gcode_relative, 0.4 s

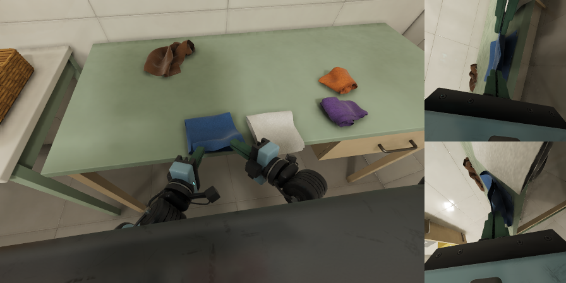R 435 -111 848, 80 54 -27, -33 1 -94, 2. L 430 -8 839, 87 -43 -26, -29 -2 -96, 2. Base. Head -8 58. Camera 188 -9 1281, 52 -7 -85, -14 -99 0

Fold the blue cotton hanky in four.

T1 G91 G1 X18.0 Y4.4 Z26.8 A-0.2 B8.6 C-0.9 S0.0
T2 G91 G1 X20.7 Y4.3 Z29.2 A-0.2 B12.4 C-1.5 S0.0
